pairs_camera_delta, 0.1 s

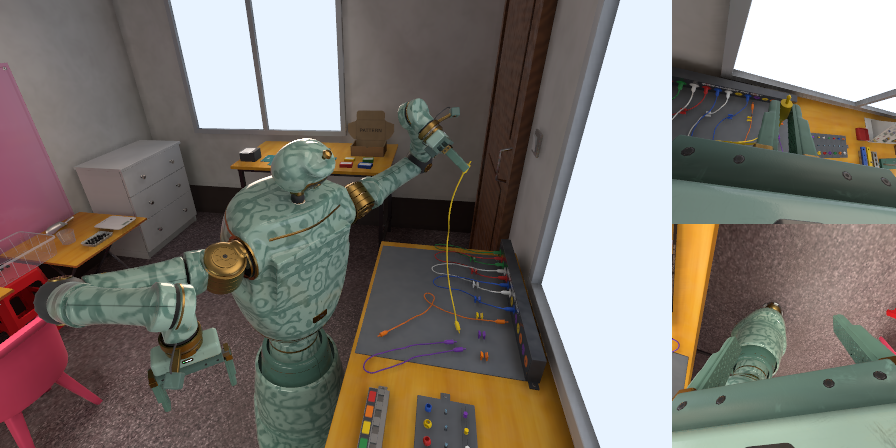R -258 316 700, 5 87 49, -91 25 -34, 110. L 359 -160 1032, 65 75 -14, -39 17 -91, 12. Base. Camera 860, -5 -87 -48

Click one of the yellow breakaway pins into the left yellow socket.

R: position x=+0 y=+0 z=+0 rotation rx=-0.1 ry=+0.0 rz=+0.0 | L: position x=+10 y=+27 z=+80 rotation rx=+6.6 ry=-4.1 rz=+6.8 grip=-12 | base forward=+0 left=+0 turn_left=+0.0
